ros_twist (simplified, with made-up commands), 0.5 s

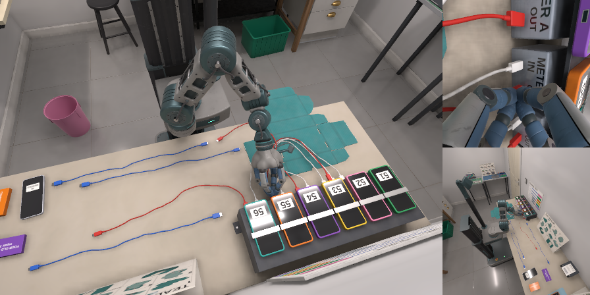R 560 212 862, 76 -1 -65, 45 -71 54, 0, tips 0 -9 159, 11 0 159, 0 10 158, -11 0 159. Base. Camera 779 -64 1668, -47 17 -86, 29 96 2

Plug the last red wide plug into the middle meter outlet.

twist: {linear: {x: -0.010, y: 0.000, z: 0.002}, angular: {x: 0.00, y: 0.00, z: 0.00}}
gripper: {position: 0.018}
thumb: {thumb_x: 0.000, thumb_y: -0.040, thumb_z: 0.007}
index: {index_x: 0.038, index_y: 0.000, index_z: 0.011}
middle: {middle_x: 0.000, middle_y: 0.039, middle_z: 0.011}
ring: {ring_x: -0.046, ring_y: 0.000, ring_z: 0.011}
cmd_vel: {linear: {x: 0.000, y: 0.000}, angular: {z: 0.000}}
